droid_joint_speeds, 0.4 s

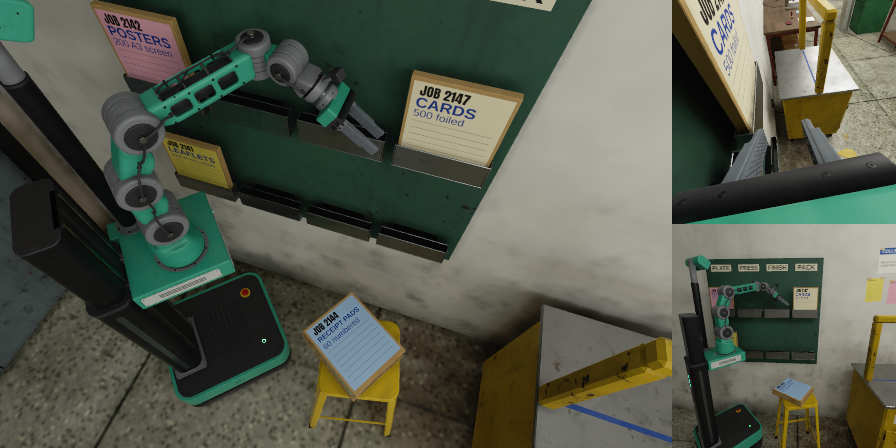R joints -8 -2 12 78 56 37 -9, 601 -163 1373, 55 -59 -59, -68 -73 10, 50. Torso joints 587. Camera 221 -720 2061, 24 47 -85, 90 -44 1

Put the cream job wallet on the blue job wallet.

[0.22, 0.02, 0.01, -0.14, -0.66, 0.07, 0.44, 0.55, 0.000]
